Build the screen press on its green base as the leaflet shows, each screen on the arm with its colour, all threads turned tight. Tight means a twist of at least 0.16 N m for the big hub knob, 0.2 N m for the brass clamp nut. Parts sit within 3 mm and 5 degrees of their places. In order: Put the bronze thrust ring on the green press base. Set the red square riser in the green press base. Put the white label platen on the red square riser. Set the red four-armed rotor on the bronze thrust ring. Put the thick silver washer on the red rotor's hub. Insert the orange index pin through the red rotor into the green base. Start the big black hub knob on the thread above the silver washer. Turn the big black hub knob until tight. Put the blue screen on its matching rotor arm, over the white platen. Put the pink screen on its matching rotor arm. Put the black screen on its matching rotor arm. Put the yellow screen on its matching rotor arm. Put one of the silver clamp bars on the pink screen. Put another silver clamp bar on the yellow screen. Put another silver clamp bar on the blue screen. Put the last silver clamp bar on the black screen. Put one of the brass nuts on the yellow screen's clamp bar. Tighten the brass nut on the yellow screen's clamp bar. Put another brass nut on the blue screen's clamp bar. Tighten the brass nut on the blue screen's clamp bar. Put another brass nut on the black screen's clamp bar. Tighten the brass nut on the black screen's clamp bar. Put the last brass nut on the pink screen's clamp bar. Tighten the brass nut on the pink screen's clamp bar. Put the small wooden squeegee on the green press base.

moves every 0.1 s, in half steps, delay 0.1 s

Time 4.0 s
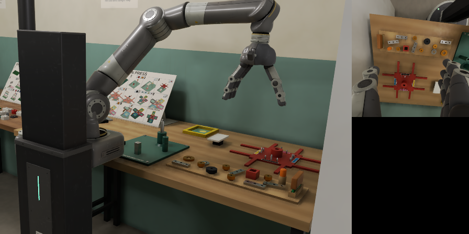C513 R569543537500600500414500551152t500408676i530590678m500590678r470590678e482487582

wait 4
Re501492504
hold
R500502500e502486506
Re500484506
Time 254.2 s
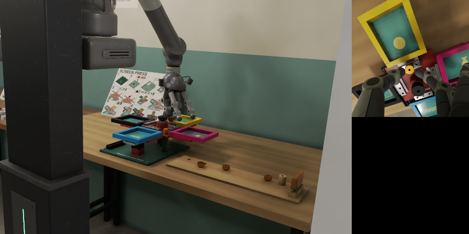C513 R500579620500600500560500420024t500475676i530624657m500522678r470618663e453432582

R501500502500388500500
R499498502501388502500
R501498502501388502500
R501500502500386500500
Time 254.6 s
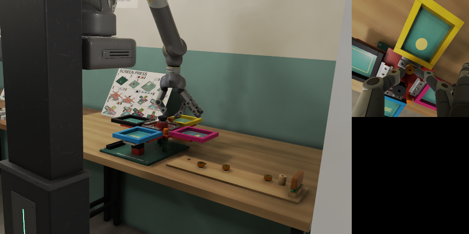C513 R500579621500600500600500496024t500475676i530624657m500522678r470619662e464428579

R499500502500386500500
R498500501500388500500
R500500500500388500500
R498500501498388501500
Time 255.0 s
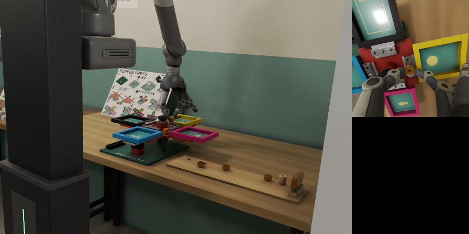C513 R500579621500600500566500575024t500475676i530624657m500522678r470619662e473427575

R498500501498386501500
R498500499500386500500
R497500497500388500500
R498500499500388500500
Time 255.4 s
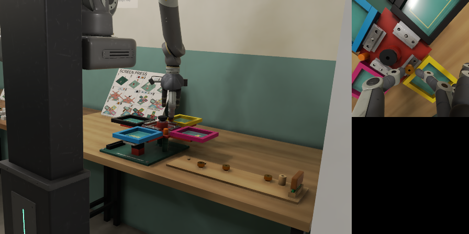C513 R500579621501600500484500599024t500475676i530624657m500522678r470619662e482427571

R498500499500386500500
R498500499500386500500
R499500498498388501500
R499500498498388501500
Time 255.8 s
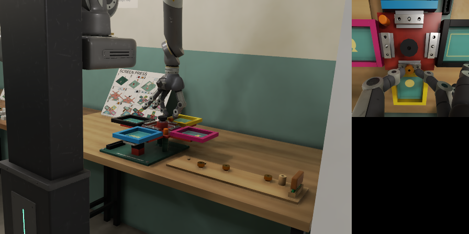C513 R499579621501600500413501550024t500475676i530624657m500522678r470619662e491428566

R501502498501388502500
R501504496501390502500t500503500m500496500
R501504496500394500500t500505500m500495500
R499504498500398500500t500505500m500495500
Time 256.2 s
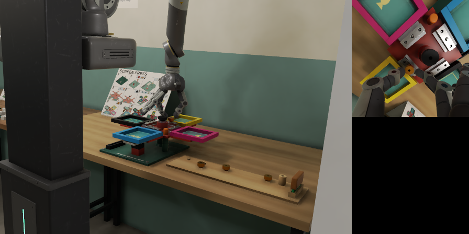C513 R499580620500600500406500466023t500475676i530624657m500522678r470619662e500431561

R500502500500430500500t500501500m500495500
R500502500500472500500t500499500m500495500
Rt500501499m500499499
Rt500506498i500498501m500494497r500504496
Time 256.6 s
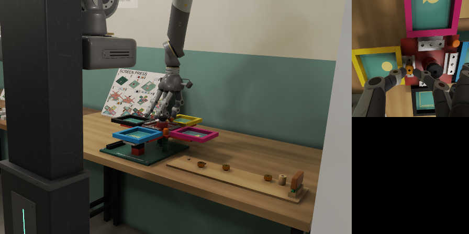C513 R499580620500600500436500423014t500478676i530624657m500515678r470619662e504433559

R500502500500504500500i500496503r500502498
R500502500500534500500i500496503r500501499
R498502501500578500500i500499501m500495498r500501500
R499504502500604500500t500503499i500501500m500494498r500500499
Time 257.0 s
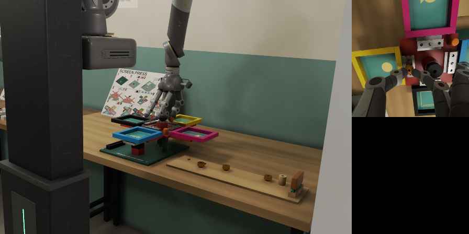C513 R499580620500600500428500430008t500482674i530616664m500513676r470617664e503433559

R499504502500610500500t500504499i500500499m500493498r500499501
R501502502500614500500i500498501m500492497r500494504
R502504501500616500500t500504499i500493505m500491497r500492506
R502504501500616500500t500505499i500492505m500490496r500496503
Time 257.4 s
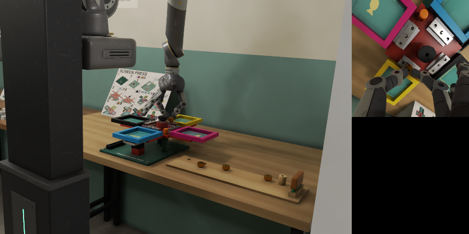C513 R499580621500600500400500504005t500484674i530615665m500512676r470616664e496430563

R502504501500618500500t500505498i500492505m500489495r500502499
R502504499500618500500t500506498i500493504m500488495r500503498
R502504499500618500500i500492505m500487494
R503504497500618500500i500492504r500499501
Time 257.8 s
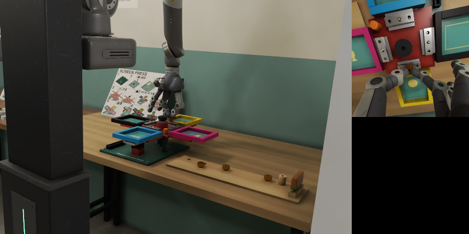C513 R499580621500600500440500580005t500484674i530606671m500512676r470610669e488428568

R503504497500616500500
R501504496500616500500i500496502r500498501
R501504496500618500500i500497501
R501504496498618501500
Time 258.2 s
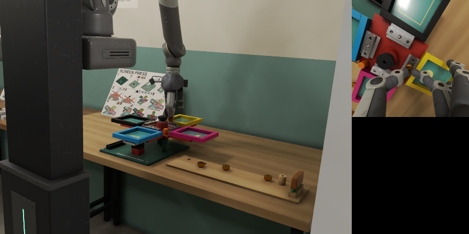C513 R500580622500600500523500597005t500484674i530598675m500512677r470607671e480427572

R499504496498616501500
R498504494500618500500
R498504494500618500500
R496504495500618500500e445512524
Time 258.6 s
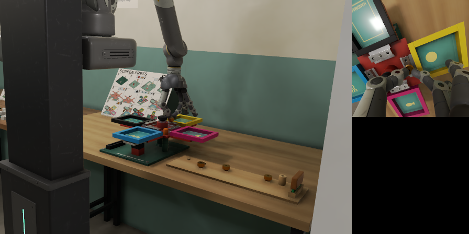C513 R501580621500600500590500543005t500484674i530595676m500512677r470603673e471428576

R496504495498618501500
R495504497498616501500
R495504497499616498500
R493504498499618498500
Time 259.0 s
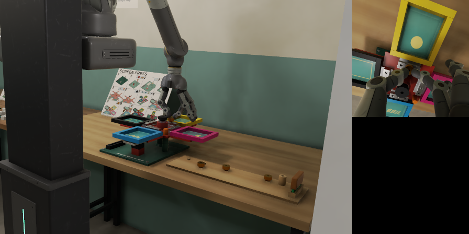C513 R501580620499600500590501457005t500484674i530595676m500512676r470603673e460430580

R494504500500618500500
R494504500500616500500
R494504502500616500500
R494504502498618501500
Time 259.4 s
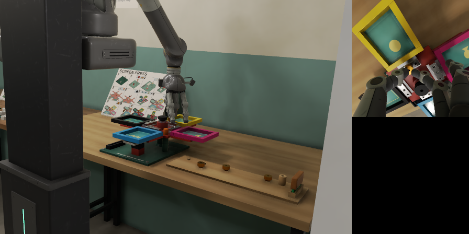C513 R500580620500600501524501403005t500484674i530595676m500512676r470603673e448434584

R497504503498618501500
R497504503500616500500t500505498i500502499m500489495r500504498
R497504503500612500500t500500499i500513494m500497499r500508495
R499504502500590500500t500494501i500519489m500507501r500515489e447550511
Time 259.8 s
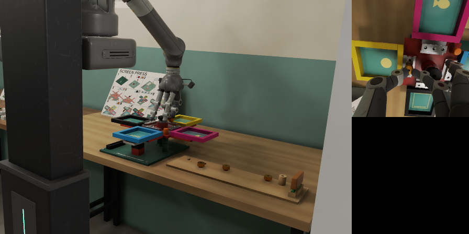C513 R499580620500600500440500420005t500484674i530596676m500512676r470604673e437442587

R501504502500546500500t500492502i500521487m500510502r500511492
Rt500491502i500516489m500512502r500507494
R502502501t500490503i500511491m500507501r500508493
Rt500490503m500502500r500508493
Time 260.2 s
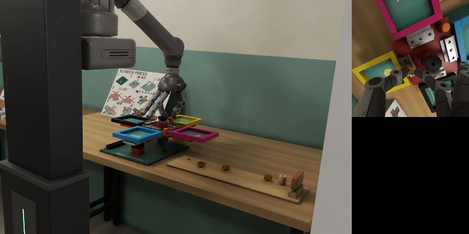C513 R499580620500600500413500451016t500481674i530620662m500520678r470617664e430448588

R501502504500492500500t500492502i500504496
R501498502500470500500i500505496
R500494500500450500500t500501500
R501494498500442500500t500504499i500503497
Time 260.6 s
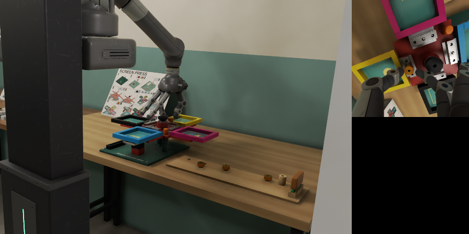C513 R499580620500600500419500442028t500471677i530622659m500522678r470624657e431447588

R503498497500434500500
R501500498500414500500
R505502496502396499500
R504500499502390499500m500503501
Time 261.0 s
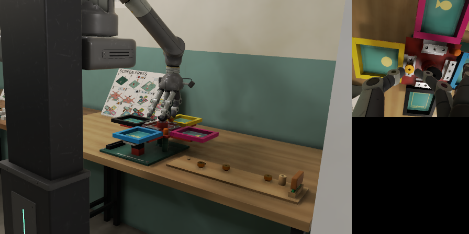C513 R499580620500600500461499408023t500474676i530625657m500520677r470625657e437442587

R502498499500388500500
R501498502500386500500m500501500
R502498501500386500500
R502500501500386500500
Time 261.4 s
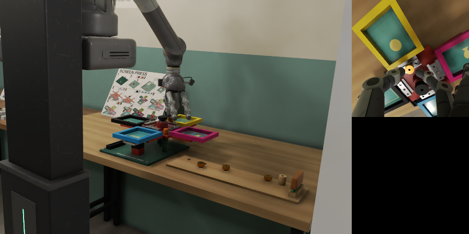C513 R500580620500600500545500411025t500475676i530625656m500523678r470625657e448434584

R502500501501386502500m500499500
R501498504501388502500
R501500502500388500500
R501500502500388500500
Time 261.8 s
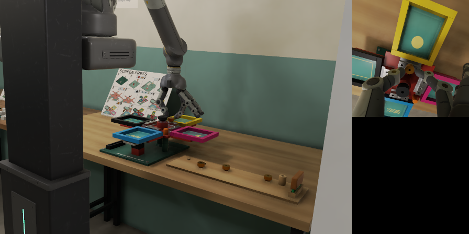C513 R500580620500600500598500479025t500475676i530625656m500522678r470625657e460430580

R499500502500388500500
R498500501500388500500
R500500500500386500500
R498498501498386501500
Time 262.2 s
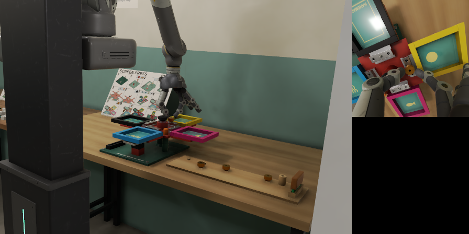C513 R500580621500600500578500562024t500475676i530625656m500522678r470625657e469428576

R498498501498388501500
R498500501500388500500
R498502501501388502500
R498500499501386502500e535502484
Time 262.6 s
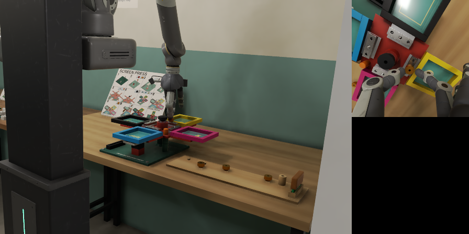C513 R500579621501600500502500600024t500475676i530625656m500522678r470625657e478427572

R499500498500388500500
R498500499500388500500
R497500497500386500500
R501500496500386500500
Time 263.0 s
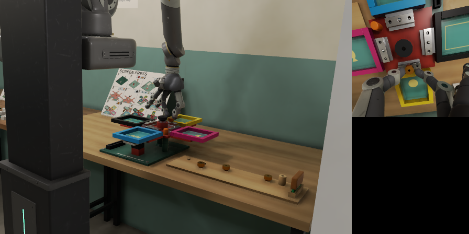C513 R499580621500600500424500565024t500475676i530625656m500522678r470625657e486427568

R499500498500388500500
R499502498500388500500
R501504498500388500500t500505500m500495500
R501504498500390500500
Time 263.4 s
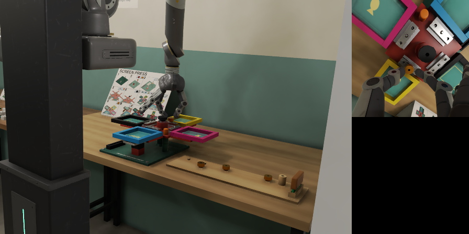C513 R499580620500600500402500482024t500475676i530625656m500522678r470625657e495429564

R501504498500402500500t500505500m500495500
R499504498500444500500t500499500m500495500
R499502498500484500500t500499500m500496500
Rt500504499i500498501m500498499r500499501
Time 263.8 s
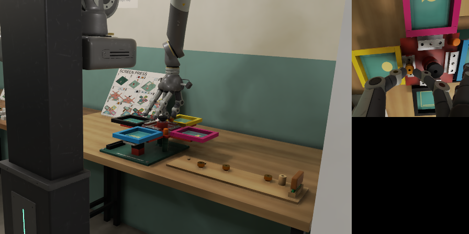C513 R499580620500600501435500424013t500479676i530625656m500515678r470625657e501432560

Rt500507498i500494505m500496498r500495504
R501504498500512500500i500494505m500495498r500494505
R500504500500552500500i500495504m500494498r500493506
R500504500500592500500t500504499i500494505m500494498r500492506
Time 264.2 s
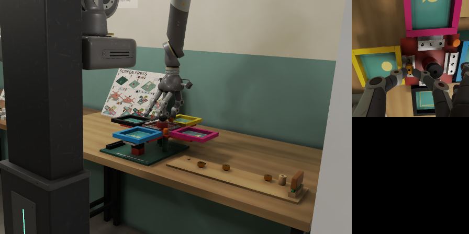C513 R499580620500600501434501425008t500482675i530620660m500513677r470621660e501432560

R499504502500610500500t500504499i500493505m500493497r500492506
R501504502500616500500t500504499i500493505m500492497r500494504
R501504502500618500500i500492505m500491497r500493504
R501504502498618501500t500505498i500493505m500490496r500493504
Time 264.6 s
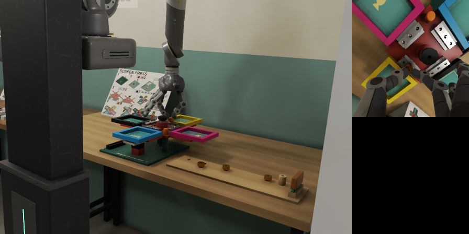C513 R499580621500600501400501492005t500484674i530613666m500512676r470612667e494429564

R502504501498618501500t500506498i500493505m500489495r500492505
R502504499500618500500t500507498i500492505m500488495r500492504
R502504499500618500500t500507497m500487494r500492504
R501504498500618500500i500495503r500494503
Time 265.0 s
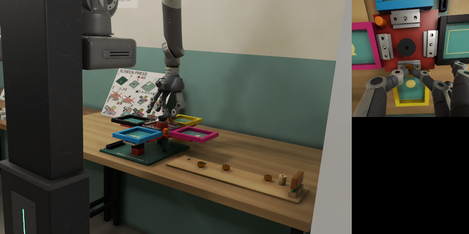C513 R499580621500600500431500573005t500484674i530604672m500512677r470603672e486428569

R501504498500618500500t500507497i500496502r500496502
R501504498500618500500
R501504496500618500500
R501504496500618500500i500497501m500486494r500498501e451506525
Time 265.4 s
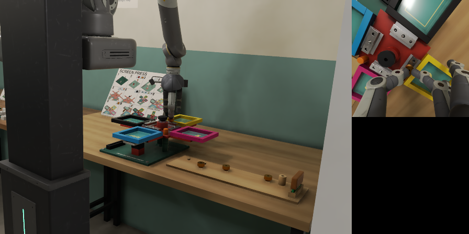C513 R500580622500600500513500599004t500485674i530598675m500512677r470597675e478428573

R499504496500618500500
R499504496498618499500
R499504496498618501500
R496504495500618500500
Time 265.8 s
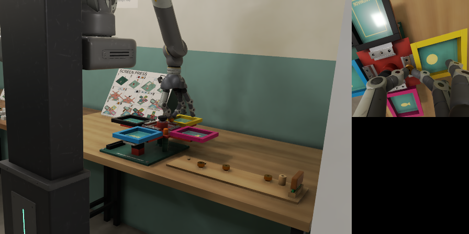C513 R501580621500600500585500553005t500485674i530595676m500512677r470595676e468429577

R496504495500618500500
R495504497500618500500
R495504497498618501500
R495504497498616501500
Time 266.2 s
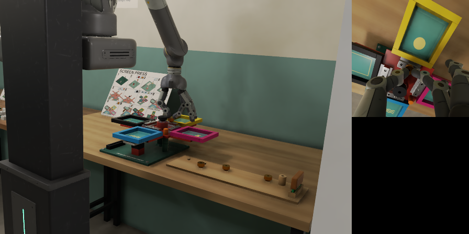C513 R501580620499600500594501467004t500485674i530595676m500512677r470595676e458431581

R494504500500616500500
R494504500500618500500
R494504500500618500500
R494504502500618500500
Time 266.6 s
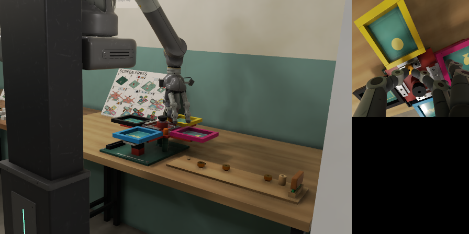C513 R500580620499600500535501406004t500484674i530595676m500512677r470595676e447436585

R495504504498614501500
R497504503498612501500i500499500m500487494
R497504503500610500500t500504498i500506497m500492496r500506497
R497504503499606498500t500497500i500519489m500502499r500517491
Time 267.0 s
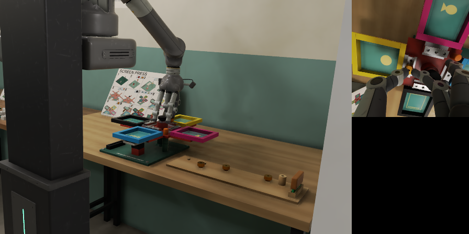C513 R499580620499600500451500413004t500484674i530595676m500512677r470595676e436443587

R499504502499576498500t500492501i500520488m500509501r500522487
R501504502500532500500t500491502i500516489m500511502r500521485
Rt500491503i500512491r500515489
Rt500491503i500508494m500504501
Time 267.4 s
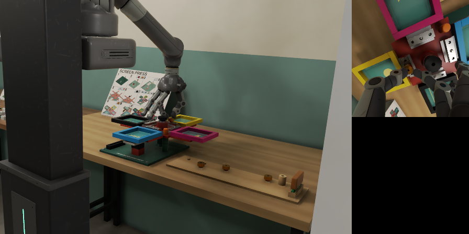C513 R499580620500600500413500450014t500481674i530614665m500519677r470616664e429448588

Rt500491503i500506496
R501500502500484500500t500493502i500504497
R501496502502460499500
R502494499502446499500t500500501
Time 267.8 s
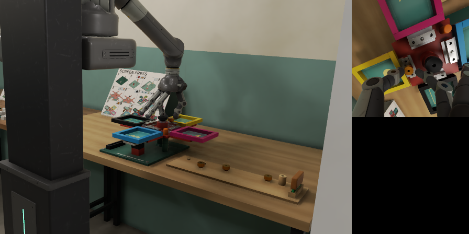C513 R499581620500600500416500446027t500472677i530625657m500522678r470625657e430448588

R503496497500442500500t500503499
R505498496500426500500t500504499i500502498m500503501
R505502496500404500500m500504501
R505502496502392499500
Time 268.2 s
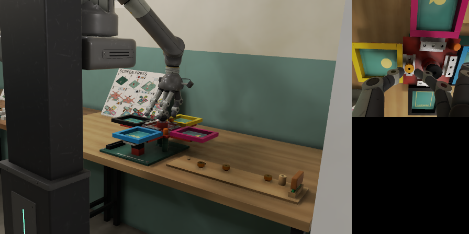C513 R499579620499600500450500413023t500473677i530623659m500519677r470625657e435443587

R504500501502388499500m500505501
R502498501502386499500m500501500
R502498501500386500500m500499500
R502498501500386500500
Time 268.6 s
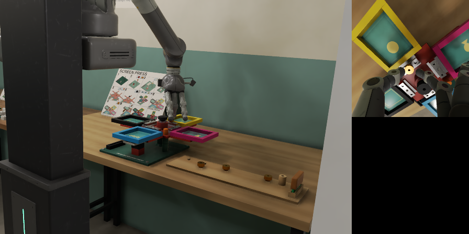C513 R500580620500600500533500406026t500474676i530623659m500524678r470625657e446436585

R503498503501388502500
R501500504501388502500
R501500504500386500500
R500500500500386500500
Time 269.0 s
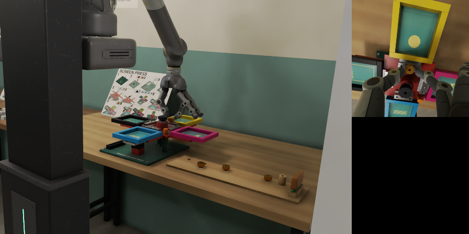C513 R500580620500600500594500466025t500474676i530623659m500523678r470625657e458431581

R501498502500388500500
R501498502500388500500
R498500501501388502500
R498500501499386502500
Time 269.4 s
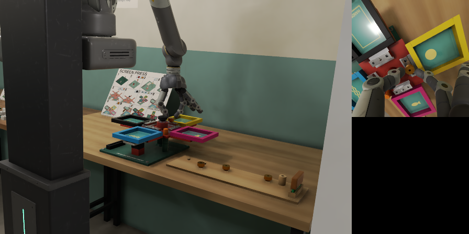C513 R500580621501600500586500551025t500474676i530623659m500523678r470625657e468428577

R498500501500386500500
R498500501500388500500
R498500499500388500500
R498500501500388500500
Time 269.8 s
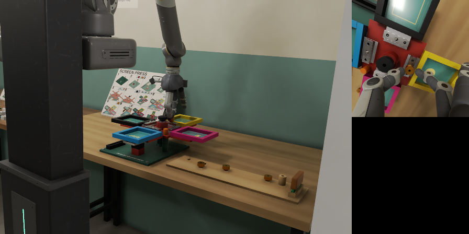C513 R500580621500600500514500599025t500474676i530623659m500523678r470625657e477427573

R498500499500388500500
R498500499500386500500
R499500498500386500500e534504482
R499500498500388500500
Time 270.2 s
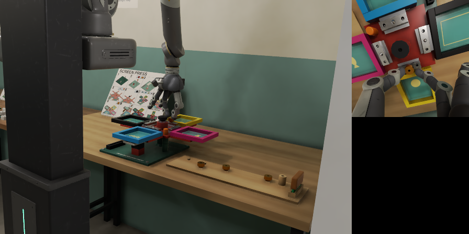C513 R499580621501600500432500574025t500474676i530623659m500523678r470625657e486428569

R499500496500388500500
R501502496500388500500
R501504498500388500500t500502500i500502498m500499500
R499504498498388501500t500506500m500495500
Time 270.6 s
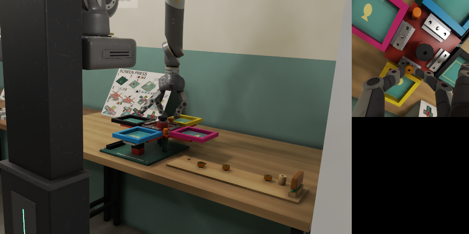C513 R499580620500600501400501495025t500474676i530623659m500523678r470625657e494429564

R499504498500390500500m500495500
R501504498500418500500t500501500m500495500
R501502498500462500500m500495500
Rt500502499m500501500
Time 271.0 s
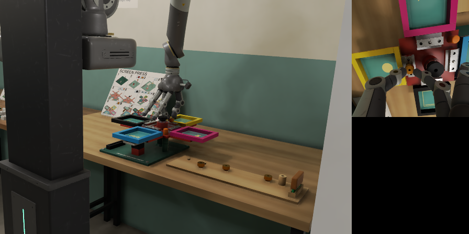C513 R499580620500600501433500426014t500479676i530622660m500516678r470625657e501432560

Rt500507498i500501499m500495498r500497502
Ri500499501r500494505
R501504498500526500500t500506498i500498502m500495498r500493506
R500504500500570500500t500505498i500497502m500494498r500494505
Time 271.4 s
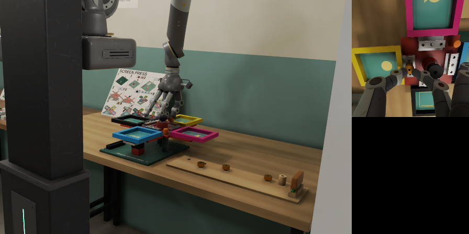C513 R499580620500600500436500423008t500482675i530621661m500513677r470622659e502432560

R498504501500600500500t500505499i500496503m500493498r500492506
R499504502500612500500t500504499i500496503m500492497r500492506
R501504502500614500500t500504499i500493505m500492497r500492505
R501504502500616500500t500505498i500492505m500491496r500493505
